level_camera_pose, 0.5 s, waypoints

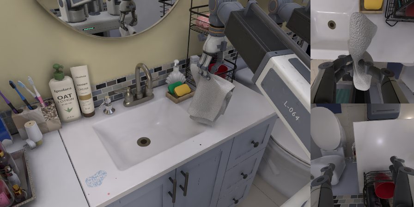R 489 450 953, 0 100 0, -85 0 -53, 126, tips 0 -75 146, 12 74 147, -12 74 147. L 204 397 751, 0 100 1, 85 -1 53, 6, tips 0 -1 141, 12 -24 145, -12 -24 145. Camera 630, -1 58 82, 100 1 0
R622613488500600500415500447126t500500500i500500500m500500500 L551599438500600501585499553006t500500500i500500500m500500500

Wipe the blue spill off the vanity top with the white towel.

L529596422500600501585500553000t500473480i500527489m500528489
